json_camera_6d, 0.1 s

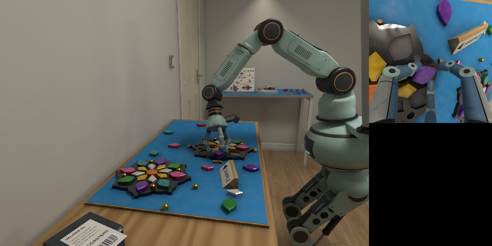R 148 114 1023, 10 96 -28, -82 -8 -57, 42, tips 0 -29 147, 23 14 146, -27 16 147. Base. Camera 433, -3 -96 -26
{"arm": {"position": [0.148, 0.114, 1.023], "rotation": [0.567, -0.280, -0.774, -0.818, -0.082, -0.570], "gripper": 0.042, "thumb": [0.000, -0.029, 0.147], "index": [0.023, 0.014, 0.146], "middle": [-0.027, 0.016, 0.147]}, "base": [0.000, 0.000, 0.000]}

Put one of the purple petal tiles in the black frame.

{"arm": {"position": [0.148, 0.117, 1.024], "rotation": [0.567, -0.280, -0.774, -0.818, -0.082, -0.570], "gripper": 0.027, "thumb": [0.000, -0.026, 0.146], "index": [0.023, 0.013, 0.146], "middle": [-0.023, 0.012, 0.145]}, "base": [0.000, 0.000, 0.000]}
